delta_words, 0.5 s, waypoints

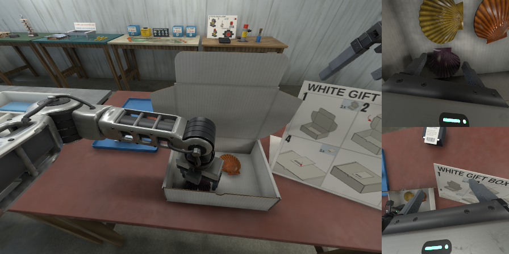R 354 119 304, -1 88 47, 100 0 2, 110. L 26 410 211, 4 100 8, 91 0 -41, 86. Base. Head 3 42. Camera 437, 0 67 74, 100 0 0

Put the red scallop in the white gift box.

R right 0 L left 4 up 61 tipaway 1
